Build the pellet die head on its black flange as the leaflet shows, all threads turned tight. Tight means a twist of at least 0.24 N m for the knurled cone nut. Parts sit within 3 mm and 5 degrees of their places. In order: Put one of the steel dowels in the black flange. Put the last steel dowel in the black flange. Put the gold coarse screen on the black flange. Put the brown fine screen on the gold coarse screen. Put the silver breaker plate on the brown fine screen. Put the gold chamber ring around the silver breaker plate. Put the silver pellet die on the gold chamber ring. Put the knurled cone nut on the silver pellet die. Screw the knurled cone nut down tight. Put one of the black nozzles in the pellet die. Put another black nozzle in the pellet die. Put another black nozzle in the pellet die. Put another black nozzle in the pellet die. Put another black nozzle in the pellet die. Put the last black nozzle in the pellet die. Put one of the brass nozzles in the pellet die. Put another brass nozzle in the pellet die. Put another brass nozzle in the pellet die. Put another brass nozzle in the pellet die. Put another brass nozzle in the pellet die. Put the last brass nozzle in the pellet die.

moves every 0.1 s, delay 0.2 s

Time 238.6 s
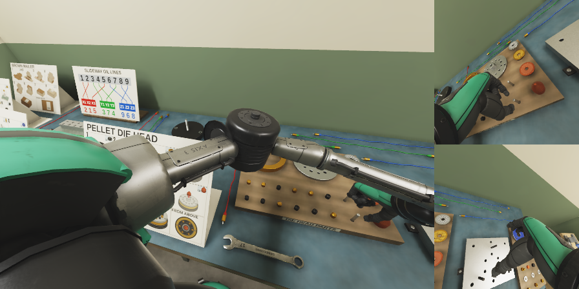C540 R660555311500600500574500567096t515488623i521606624m504606625r487607622l472604602e615517214 L598606306500600500486500401011t515472624i515435625m506456574r490460566l479461560e515547311 E538539

hold
L500510501501499501500t500499500e500510496
L501520502501498501500t501490498i501508498m500500499r500500499l500500499e502518492
L501522501t500498500i500501500m500501500r500500499e501517492
L501514501t501492498i501507498m500500499e500510496
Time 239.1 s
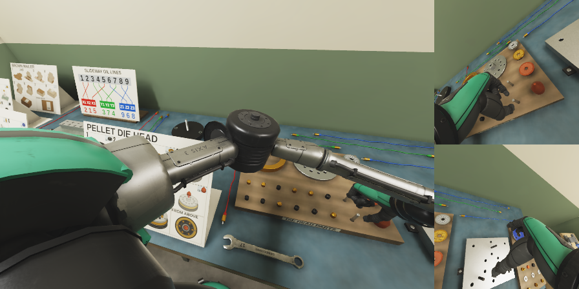C540 R660555311500600500574500567096t515488623i521606624m504606625r487607622l472604602e615517214 L598608306500600500486500401011t515472624i515435625m506456574r490460566l479461560e515549310 E538539

L500506500t502482494i503516494m500500497r500500497l501499498
Lt500499500i500501500m500499500r500500501l501500500
Lt500495498i500505499m500500499r500499499l500500499
Lt500493498i501507498m500500497r500500497l500500498
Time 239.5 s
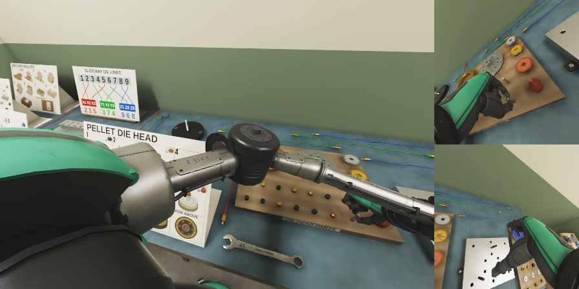C540 R660555311500600500574500567096t515488623i521606624m504606625r487607622l472604602e615517214 L599615307499600501487501401000t516462622i516443623m506457573r490460565l478461559e515554308 E538539

Lt501496499i501504499r500500497l501500497
Lt501496499i501504499m500500497r500500497l501499497
Lt500496499m500500497r500500497
Lm500500497l500500498
